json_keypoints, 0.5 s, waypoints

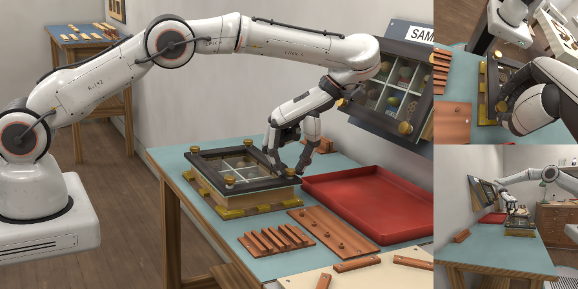R 626 -143 91, 0 1 -100, -89 46 0, 16, tips 18 48 176, 34 88 178, 8 83 177, -15 61 80, -31 59 72. Base. Camera 13 -1145 555, 37 87 -33, 92 -39 1
{"arm": {"points": [625.8, -143.5, 210.7, 642.3, -150.9, 90.7, 610.3, -134.2, 90.7], "thumb": [17.9, 48.1, 176.1], "index": [34.0, 87.6, 177.7], "middle": [8.3, 83.3, 176.5], "ring": [-14.6, 61.2, 79.5], "little": [-31.3, 59.5, 72.3]}, "base": [0.0, 0.0, 0.000]}

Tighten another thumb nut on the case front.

{"arm": {"points": [626.6, -144.2, 211.2, 651.3, -140.9, 91.2, 601.3, -145.3, 91.2], "thumb": [20.4, 39.9, 176.2], "index": [34.0, 92.5, 177.8], "middle": [8.3, 92.9, 176.8], "ring": [-14.7, 61.2, 83.5], "little": [-31.3, 59.5, 76.3]}}
